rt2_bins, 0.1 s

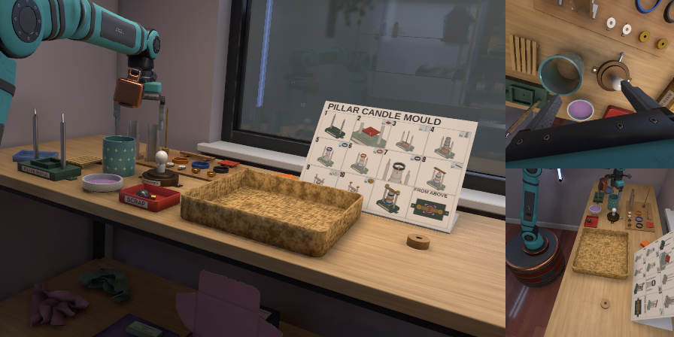R 791 190 157, -1 -1 -100, 50 -87 1, 109. Camera -238 -645 377, 88 40 -24, 43 -90 9

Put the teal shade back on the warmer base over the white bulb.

0 127 138 123 128 128 134 0
